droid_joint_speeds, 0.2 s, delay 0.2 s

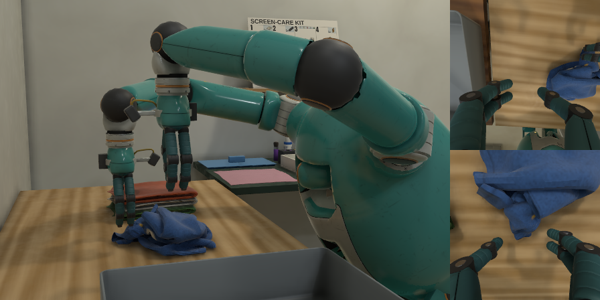R joints 127 46 -87 79 104 -85 -31, 577 -61 66, -1 0 -100, 0 100 0, 72, tips 0 -45 145, 12 44 147, -12 44 147. L joints 131 67 -76 98 -70 98 -27, 509 155 182, 0 0 -100, 0 -100 0, 40, tips 0 29 145, 12 -28 147, -12 -28 147. Torso joints 351. Base. Camera 686 1007 357, -30 -94 -14, -95 30 0

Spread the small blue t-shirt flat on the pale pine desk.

[-0.07, -0.04, -0.07, 0.00, -0.04, 0.12, 0.01, 0.41, 0.000, 0.000, 0.000, 0.000, 0.000, 0.000, 0.000, 0.000, 0.000, 0.00, 0.00, 0.00, 0.00, 0.00, 0.00, 0.00, 0.68, 0.000, 0.000, 0.000, 0.000, 0.000, 0.000, 0.000, 0.000, 0.000, -0.001, 0.000, 0.000, 0.00]
